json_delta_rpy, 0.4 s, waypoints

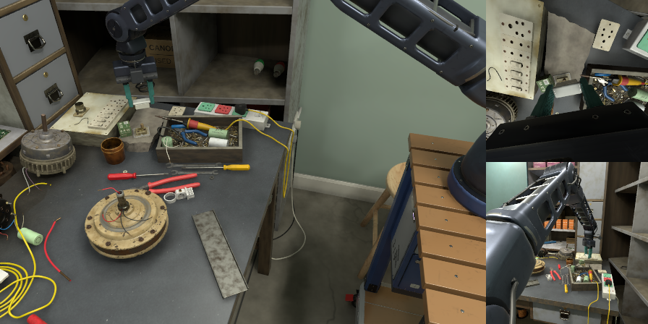R 1064 -182 114, 0 0 -100, -83 -56 -1, 50. Camera 519 662 674, 21 -74 -64, -96 -27 0

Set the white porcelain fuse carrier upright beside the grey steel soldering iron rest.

{"arm": {"position": {"x": -118.5, "y": 124.2, "z": 18.6}, "rotation": {"roll": -0.2, "pitch": 0.0, "yaw": 27.4}, "grip": 0.36}}
